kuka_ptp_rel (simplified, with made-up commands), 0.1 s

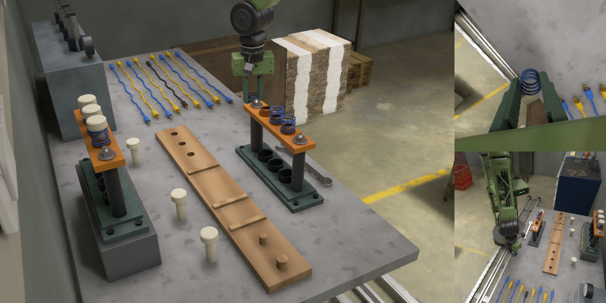R joints 15 45 106 0 29 49, 821 -205 63, 0 0 -100, 90 44 0, 30. Torso joints 688. Base. Camera 467 867 600, 32 -78 -53, -93 -36 -4

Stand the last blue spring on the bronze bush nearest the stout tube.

PTP_REL {A1 -0.76, A2 -1.62, A3 0.82, A4 0.03, A5 0.81, A6 0.73}
GRIP(19.8)
